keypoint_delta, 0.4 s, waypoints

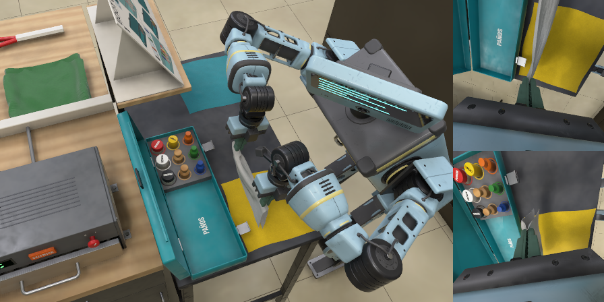R 88 1105 763, -18 98 -7, 91 19 36, 2. L 159 1104 578, -18 98 -7, 92 19 35, 2. Base. Camera 1278, 4 83 56, 100 -5 0

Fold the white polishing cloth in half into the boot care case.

R476496455464485485470495488 L476496455469495487463485484 B500500500
